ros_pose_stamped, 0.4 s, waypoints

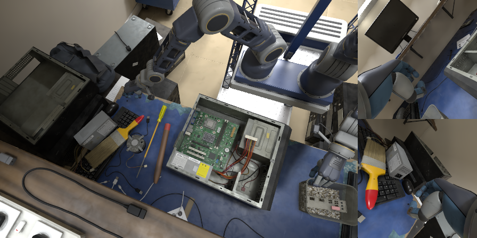R 542 -632 121, 14 -12 -98, 33 -93 16, 8, tips 14 24 90, 15 52 91, 5 36 61, -9 34 55. L 667 122 239, 46 -9 -88, -87 18 -47, 6, tips 15 -26 90, 15 -53 91, 5 -37 62, -8 -34 55. Camera 853 -217 959, -31 -19 -93, -36 93 -7
right_pose: {position: {x: 0.5423, y: -0.6322, z: 0.1213}, orientation: {x: 0.980, y: 0.174, z: 0.060, w: 0.073}}
right_gripper: {position: 0.0076}
right_thumb: {thumb_x: 0.0145, thumb_y: 0.0239, thumb_z: 0.0899}
right_index: {index_x: 0.0150, index_y: 0.0517, index_z: 0.0910}
right_middle: {middle_x: 0.0053, middle_y: 0.0365, middle_z: 0.0615}
right_ring: {ring_x: -0.0085, ring_y: 0.0341, ring_z: 0.0549}
left_pose: {position: {x: 0.6672, y: 0.1221, z: 0.2393}, orientation: {x: -0.613, y: 0.753, z: -0.186, w: 0.152}}
left_gripper: {position: 0.0058}
left_thumb: {thumb_x: 0.0146, thumb_y: -0.0263, thumb_z: 0.0902}
left_index: {index_x: 0.0148, index_y: -0.0528, index_z: 0.0913}
left_middle: {middle_x: 0.0054, middle_y: -0.0366, middle_z: 0.0622}
left_ring: {ring_x: -0.0081, ring_y: -0.0338, ring_z: 0.0555}

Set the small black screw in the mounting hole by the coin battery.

right_pose: {position: {x: 0.5201, y: -0.7042, z: 0.0774}, orientation: {x: 0.979, y: 0.203, z: 0.008, w: 0.007}}
right_gripper: {position: 0.0058}
right_thumb: {thumb_x: 0.0145, thumb_y: 0.0266, thumb_z: 0.0901}
right_index: {index_x: 0.0147, index_y: 0.0518, index_z: 0.0916}
right_middle: {middle_x: 0.0053, middle_y: 0.0365, middle_z: 0.0624}
right_ring: {ring_x: -0.0084, ring_y: 0.0341, ring_z: 0.0555}
left_pose: {position: {x: 0.6673, y: 0.1222, z: 0.2392}, orientation: {x: -0.613, y: 0.753, z: -0.185, w: 0.152}}
left_gripper: {position: 0.0061}
left_thumb: {thumb_x: 0.0146, thumb_y: -0.0261, thumb_z: 0.0903}
left_index: {index_x: 0.0148, index_y: -0.0523, index_z: 0.0911}
left_middle: {middle_x: 0.0053, middle_y: -0.0366, middle_z: 0.0616}
left_ring: {ring_x: -0.0081, ring_y: -0.0338, ring_z: 0.0548}
